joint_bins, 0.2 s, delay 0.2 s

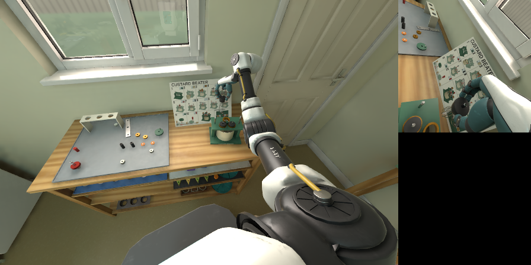R joints 54 32 68 44 -94 -33, 598 -436 1117, -1 -1 -100, 89 45 -1, 33, tips 15 22 124, 25 71 126, 6 70 125, -10 43 56, -22 42 51. Torso joints 441. Base. Head -25 48. Camera 65 -39 1542, 60 -28 -75, -42 -91 0

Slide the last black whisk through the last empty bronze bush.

116 141 135 151 126 115 50 128 128 128 128 128 128 128 128 128 128 128 128 128 128 128 128 128 128 128 128 128
